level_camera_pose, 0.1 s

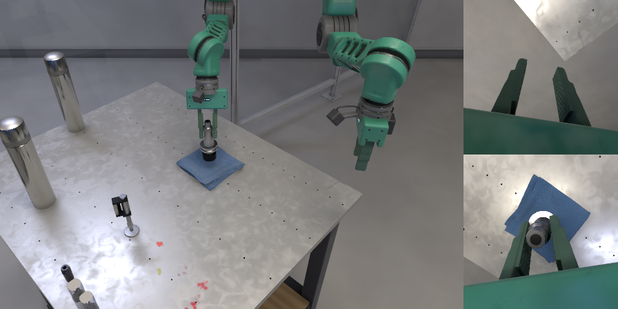R -66 664 864, 1 91 -42, -100 0 -3, 26. L 291 573 659, 0 100 0, 17 0 99, 40. Base. Camera 770, 0 64 77, 100 0 0
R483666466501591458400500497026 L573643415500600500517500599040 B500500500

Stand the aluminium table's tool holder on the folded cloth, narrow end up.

R483668466501591458400500497000
